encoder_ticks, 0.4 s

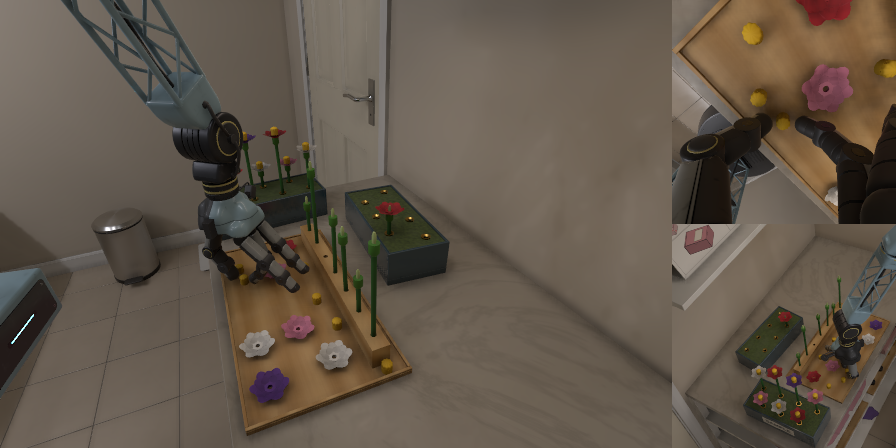R joints -32 27 11 127 -14 26 83, 439 334 35, 2 -1 -100, 88 -47 2, 25, tips 0 -26 176, 30 119 162, 0 23 178, -30 124 157. Torso joints 440. Camera 543 -266 479, 13 85 -51, 98 -18 -5
1680,2355,2175,3497,1887,2348,2993,25,0,-26,176,30,119,162,0,23,178,-30,124,157,440

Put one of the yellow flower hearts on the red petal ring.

1676,2356,2172,3499,1887,2344,2993,10,0,-17,176,30,124,157,0,15,178,-30,125,157,440
